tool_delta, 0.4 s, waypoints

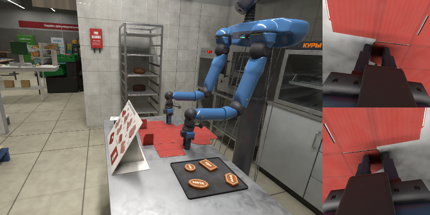R 86 583 1458, 3 99 -10, -23 11 97, 30. L 182 583 1066, -3 99 11, -23 -11 97, 29. Base. Camera 1398, 1 30 95, 100 -4 0

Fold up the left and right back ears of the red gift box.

R501496501500500500501 L500504501500500500501 B500500500
